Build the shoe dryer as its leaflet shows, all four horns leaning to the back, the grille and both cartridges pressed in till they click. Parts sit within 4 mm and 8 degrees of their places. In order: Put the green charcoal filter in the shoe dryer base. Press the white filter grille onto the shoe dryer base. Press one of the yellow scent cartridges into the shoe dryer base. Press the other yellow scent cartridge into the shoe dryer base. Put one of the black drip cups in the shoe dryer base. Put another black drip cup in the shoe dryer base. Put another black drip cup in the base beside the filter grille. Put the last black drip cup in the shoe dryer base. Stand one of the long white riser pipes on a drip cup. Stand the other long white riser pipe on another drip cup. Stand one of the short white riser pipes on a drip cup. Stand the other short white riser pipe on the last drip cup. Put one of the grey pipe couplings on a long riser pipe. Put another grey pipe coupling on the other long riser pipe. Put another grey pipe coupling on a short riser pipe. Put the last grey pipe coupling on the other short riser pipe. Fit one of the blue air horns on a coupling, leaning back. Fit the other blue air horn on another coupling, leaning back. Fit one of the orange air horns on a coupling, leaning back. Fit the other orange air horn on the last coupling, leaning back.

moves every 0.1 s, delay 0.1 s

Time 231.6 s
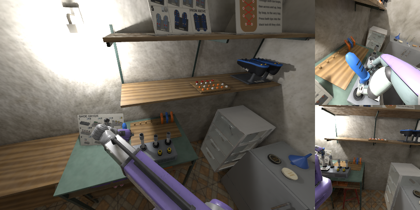C537 R445658365484591538597507524036t515522622i523573623m506573623r492531578l482532570e447613321

R508486482
R506478488
R503471497
R500473502500500500500
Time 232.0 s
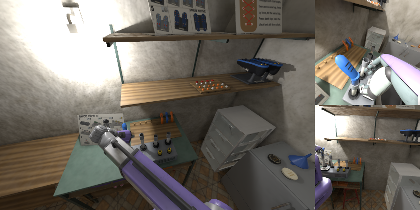C537 R447652359484591538597507524036t515522622i523573623m506573623r492531578l482532570e450609316

R499479503
R500487502
hold
hold
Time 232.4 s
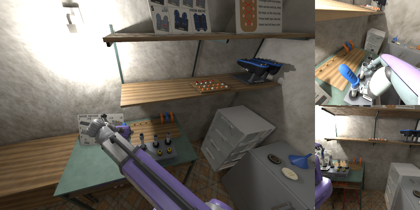C537 R447643360484591538597507524036t515522622i523573623m506573623r492531578l482532570e449601317

hold
B501497500
B504489500
B509478500
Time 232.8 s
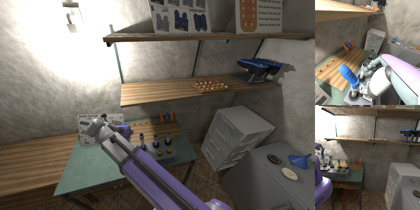C537 R447643360484591538597507524036t515522622i523573623m506573623r492531578l482532570e450601317

B514466500
B518456500
B522447500
B523443500
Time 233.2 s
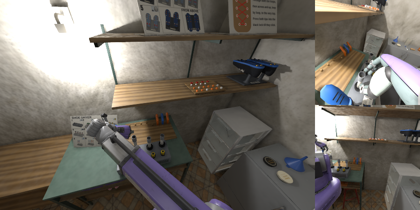C537 R452641362484591538597507523036t515522622i523573623m506573623r492531578l482532570e451599318

B524440500
B524441500
B524442500
B521448500
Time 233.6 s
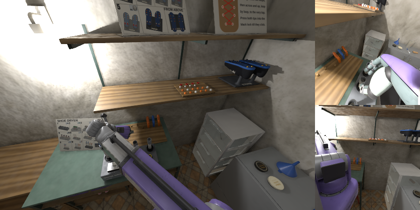C536 R455640364483591538596507525036t515522622i523573623m506573623r492531578l482532570e455599320

B518454500
B514465500
B510476500
B505489500
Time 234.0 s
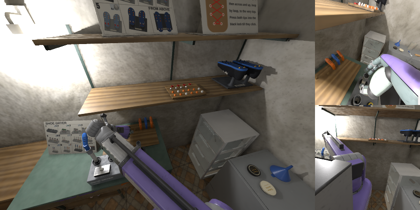C538 R449644361484591538597507523036t515522622i523573623m506573623r492531578l482532570e449603317

hold
hold
hold
hold
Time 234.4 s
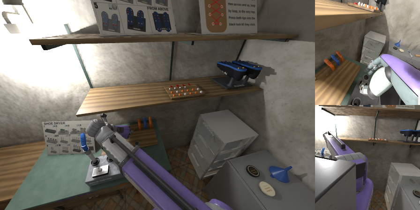C537 R443639364484591538597507524036t515522622i523573623m506573623r492531578l482532570e445598321

R505508508501499500500
R507519517502499500500
R511530527503498500500
R513536534503498500500
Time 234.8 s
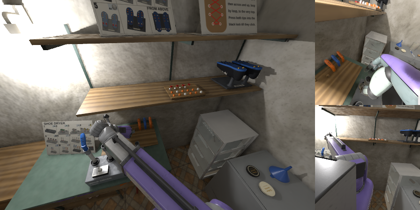C537 R445645369484591539597506525036t515522622i523573623m506573623r492531578l482532570e447601323

R515539539503498500500
R514539541502498500500
R514538542502498500500
R514537543501499499500
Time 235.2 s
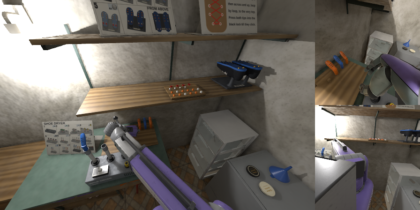C537 R449659383483589542596505528036t515522622i523573623m506573623r492531578l482532570e451615334

R513535544
R512535544500499499500
R513535545500499499500
R513535545500499499500
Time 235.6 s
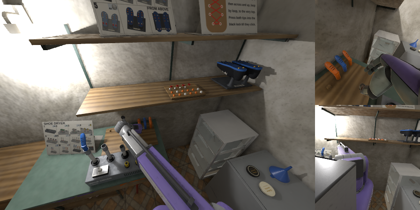C537 R455676404484590541595504529036t515522622i523573623m506573623r492531578l482532570e454628350

R513535546500500499500
R513534545500500499500
R512534545500500499500
R512534544500499499500
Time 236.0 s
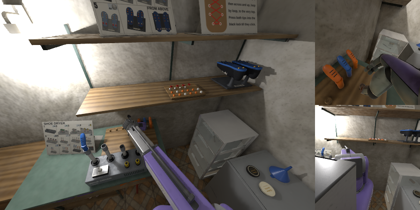C537 R460691423485590541595502530036t515522622i523573623m506573623r492531578l482532570e457641368

R511532542500499499500
R511529539500500499500
R509522530500500499500
R505514520
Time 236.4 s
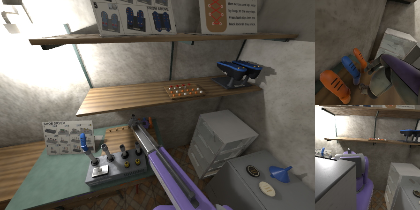C537 R465705439486591540595501530036t515522622i523573623m506573623r492531578l482532570e459654385

R503507509
hold
hold
hold
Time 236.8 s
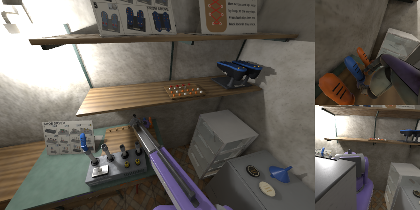C537 R465708443487591540595501531036t515522622i523573623m506573623r492531578l482532570e459658390

hold
R501498500
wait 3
R499502501
R498507502501499499500
R498510503
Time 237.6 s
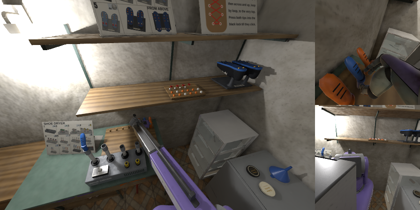C537 R465708443487591540595501531036t515522622i523573623m506573623r492531578l482532570e459658391

R499509504
R500507504
R500506503
hold
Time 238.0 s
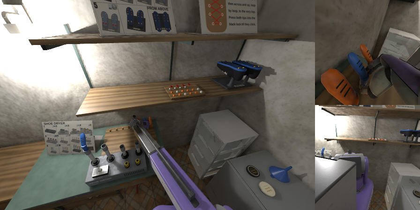C537 R464712446487590541595499531036t515522622i523573623m506573623r492531578l482532570e458662392

hold
R501499499
hold
R501499499
hold
R501499499t500504500i500494500m500497500
R501500500500501501500t500505500i500493500m500495500
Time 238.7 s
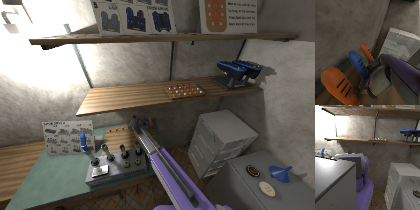C537 R464714446487590541595499531036t515522622i523573623m506573623r492531578l482532570e458663393

Rt500505500i500492500
Rt500505500i500493499m500495500
Rt500505500i500493499m500495500
Rt500500499i500498500m500495500
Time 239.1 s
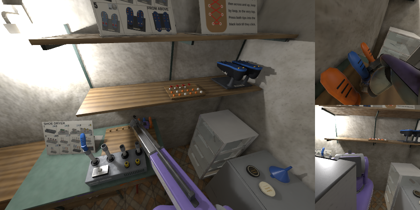C537 R464714446487590541595500531025t515527622i523566623m506568623r492531578l482532570e458663393

Rt500500499m500495500
R501497499m500495500
R500494499t500502500i500498500m501500500
R500490499t501507499i500496499m500499499r500500499l501500500
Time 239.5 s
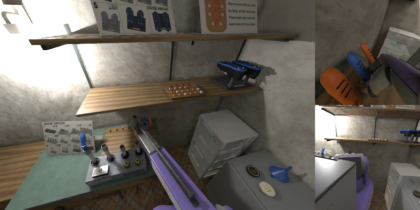C537 R464714446487590541595500531022t515526622i524564623m506562623r492531578l482532570e458663393

R500486500t501512497i499494499m500496498r500499496l501499496
R501484500t501512497i499494499m499495498l502499496
R501483501i499494499m500495498r500499496
R501486500r500499496l502500496
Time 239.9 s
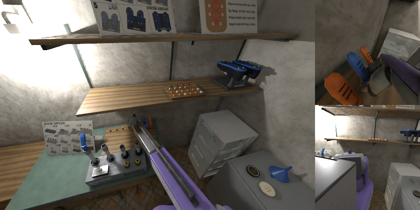C537 R464709446487590541595500531020t515528622i524563623m506562623r492530575l482531567e458659393

Rt501512497r500499496l501499496
R500497499r500499496l501499496
Rt502513496r500499496l501499496
Rr500499496
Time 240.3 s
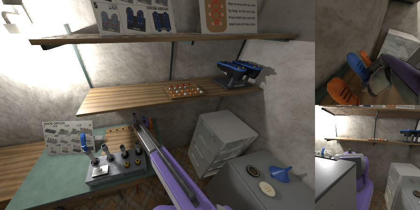C537 R464706447487590541595500531019t515527622i524562623m507562622r492529571l483530563e458656393

R499495495m499495498r500499496l501500497
R495489486i499494499r500499496
R489481475501499501500t502514496r500500496
R484474465502499502500l500501499
